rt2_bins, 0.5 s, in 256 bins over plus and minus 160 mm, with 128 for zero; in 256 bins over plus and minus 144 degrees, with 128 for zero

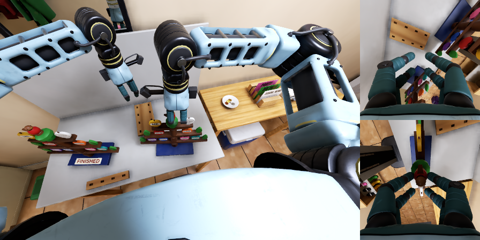R 329 -58 316, -2 1 -100, 98 -20 -2, 23, tips 19 -18 131, 19 21 131, -19 17 131, -19 -18 131. L 484 98 300, 0 0 -100, -93 -38 0, 19, tips 19 17 131, 19 -17 131, -19 -18 131, -19 17 131. Base. Head -14 60. Camera 119 -16 660, 48 -12 -87, -24 -97 0

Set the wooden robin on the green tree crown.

0 128 128 128 128 128 128 209 128 127 129 128 130 129 128 129 128 128 127 128 128 128 128 128 128 128 213 128 128 128 128 128 128 128 128 128 128 128 128 128 128 128 128 128
